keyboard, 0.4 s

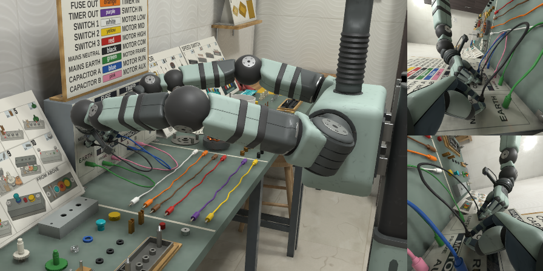R -261 455 1307, -51 86 -4, -35 -25 -90, 0, tips 16 31 104, 14 49 105, 5 37 53, -8 36 47. L -292 440 1226, -44 80 41, -37 25 -89, 0, tips 14 -32 104, 13 -50 106, 6 -38 53, -8 -36 47. Base. Camera 566, 1 32 95, 100 -3 0

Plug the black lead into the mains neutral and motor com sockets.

R> d4 s1 thumb 0 -12 8 index -2 12 9 L> thumb -3 13 9 index -3 -14 10
